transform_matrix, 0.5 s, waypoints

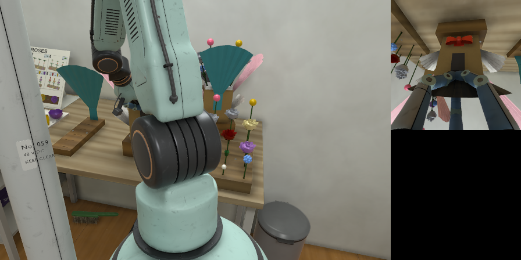R 430 -145 179, 33 -51 -79, 94 23 24, 0, tips 0 -7 145, 5 1 145, -7 4 146. Base. Camera -376 212 570, 71 -51 -47, -55 -83 7
matrix: -0.063 0.942 0.330 0.430 0.826 0.234 -0.512 -0.145 -0.560 0.240 -0.793 0.179; gripper: 0.000; thumb: 0.000 -0.007 0.145; index: 0.005 0.001 0.145; middle: -0.007 0.004 0.146
base: 0.000 0.000 0.000

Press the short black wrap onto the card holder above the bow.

matrix: -0.041 0.933 0.357 0.432 0.806 0.242 -0.540 -0.146 -0.590 0.266 -0.762 0.179; thumb: 0.000 -0.009 0.145; index: 0.008 0.002 0.145; middle: -0.009 0.005 0.146
